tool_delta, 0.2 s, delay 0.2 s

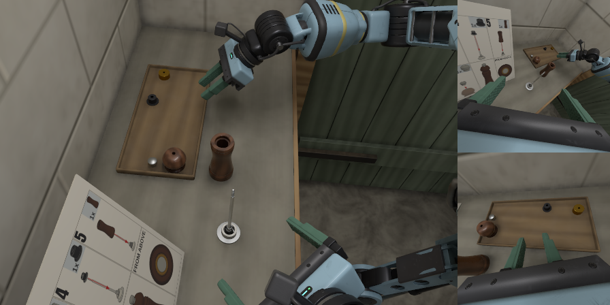R -23 671 687, -69 71 -11, -16 -1 99, 35. L 67 486 193, -41 56 72, 74 -25 62, 110. Base. Camera 766, 4 80 59, 100 -5 0

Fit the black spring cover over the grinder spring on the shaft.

R544543569489501512500 L500500500 B500500500
